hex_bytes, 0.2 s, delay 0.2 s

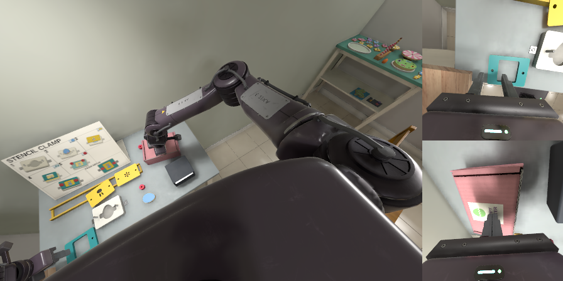R -272 651 343, -31 92 25, 31 35 -89, 0. L -562 670 -111, -8 99 11, 81 0 59, 40. Base. Camera 727, 0 86 51, 100 0 0

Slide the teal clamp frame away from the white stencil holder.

84E7E86C37FE808800A277F97F28E7800800800AF5800800800
